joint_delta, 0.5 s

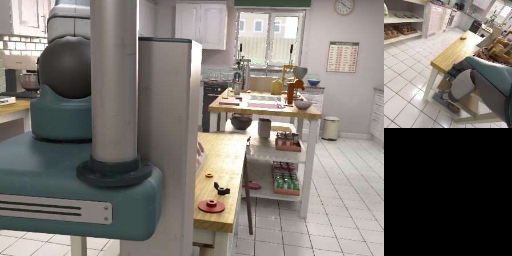R joints 69 54 133 -48 28, 236 -385 114, 31 0 -95, -3 -100 0, 34, tips 15 22 124, 22 71 125, 4 72 125. Torso joints 811. Base. Camera -182 563 531, 7 -98 -21, -100 -8 4

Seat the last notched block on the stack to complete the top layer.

R500500499501500501t500500500i501501500m500501500 B539499465
